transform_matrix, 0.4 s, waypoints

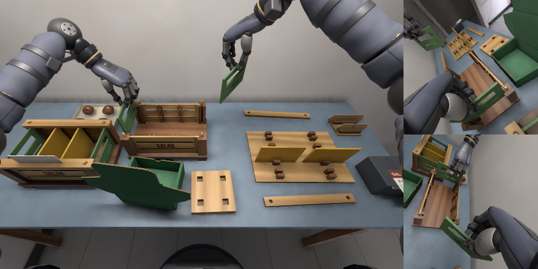R 610 -100 320, -3 -8 -100, 43 90 -8, 2, tips 13 36 125, 21 56 124, 4 52 122, -12 65 122, -27 67 110. L 577 259 207, -4 6 -100, 13 99 5, 2, tips 16 -38 125, 22 -56 125, 5 -54 123, -12 -65 122, -28 -67 109. Base. Head 0 52. Camera 125 0 607, 62 0 -78, 0 -100 0
right matrix: -0.904 0.426 -0.034 0.610 0.427 0.901 -0.075 -0.100 -0.002 -0.082 -0.997 0.320; gripper: 0.002; thumb: 0.013 0.036 0.125; index: 0.021 0.056 0.124; middle: 0.004 0.052 0.122; ring: -0.012 0.065 0.122; little: -0.027 0.067 0.110
left matrix: -0.991 0.129 -0.038 0.577 0.127 0.990 0.057 0.259 0.045 0.051 -0.998 0.207; gripper: 0.002; thumb: 0.016 -0.038 0.125; index: 0.022 -0.056 0.125; middle: 0.005 -0.054 0.123; ring: -0.012 -0.065 0.122; little: -0.028 -0.067 0.109
base: 0.000 0.000 0.000
head: -0.001 0.901

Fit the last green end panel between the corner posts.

right matrix: -0.904 0.426 -0.034 0.610 0.427 0.901 -0.075 -0.100 -0.002 -0.083 -0.997 0.320; gripper: 0.000; thumb: 0.014 0.046 0.122; index: 0.021 0.054 0.124; middle: 0.005 0.047 0.119
left matrix: -0.991 0.128 -0.028 0.577 0.126 0.990 0.065 0.258 0.036 0.061 -0.997 0.143; gripper: 0.000; thumb: 0.014 -0.047 0.122; index: 0.021 -0.053 0.124; middle: 0.005 -0.049 0.121; ring: -0.012 -0.066 0.122
head: 0.001 0.901
